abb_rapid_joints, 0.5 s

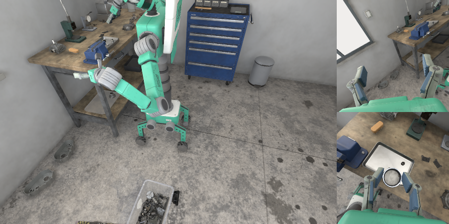R joints 141 48 60 130 85 62 73, 470 -212 1111, 61 11 -78, 18 -98 0, 45. L joints 150 137 90 117 126 90 -40, 227 585 1138, 80 -55 -23, -58 -80 -14, 116. Torso joints 283. Base. Camera -302 1284 1611, 14 -70 -70, -98 -17 -2
T_ROB_R: MoveAbsJ [141.4,48.3,59.9,130.4,84.6,62.4,72.7], vmax, fine, tool0;
T_ROB_R: g_MoveTo 44.9;
T_ROB_L: MoveAbsJ [150.3,136.5,90.2,117.3,125.6,90.0,-40.4], vmax, fine, tool0;
T_ROB_L: g_MoveTo 116.0;
Set_torso [282.8];
Set_base [0.0,0.0,0.0];

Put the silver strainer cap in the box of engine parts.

T_ROB_R: MoveAbsJ [141.4,48.0,60.0,130.3,84.6,62.5,72.9], vmax, fine, tool0;
T_ROB_R: g_MoveTo 33.9;
T_ROB_L: MoveAbsJ [150.3,136.5,90.2,117.1,125.6,90.1,-40.6], vmax, fine, tool0;
Set_base [-2.0,4.4,1.7];
